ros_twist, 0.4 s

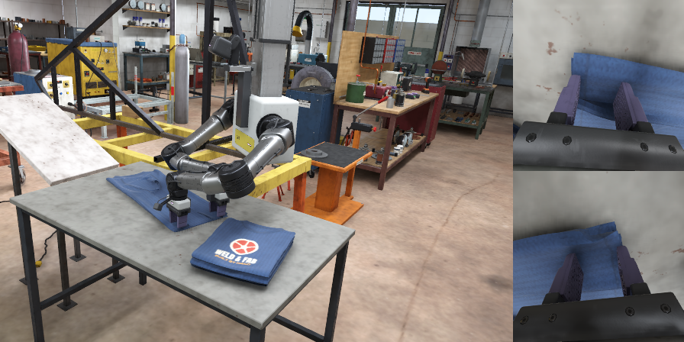R 253 128 26, 0 0 -100, -27 96 0, 45. L 435 178 27, 0 0 -100, 27 -96 0, 44. Base. Camera 831 1612 762, -43 -84 -32, -90 43 7

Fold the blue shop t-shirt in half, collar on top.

right_twist: {linear: {x: -0.001, y: -0.001, z: -0.023}, angular: {x: 0.00, y: 0.00, z: 0.00}}
right_gripper: {position: 0.045}
left_twist: {linear: {x: 0.005, y: 0.000, z: -0.024}, angular: {x: 0.00, y: 0.00, z: 0.00}}
left_gripper: {position: 0.044}
cmd_vel: {linear: {x: 0.000, y: 0.000}, angular: {z: 0.000}}
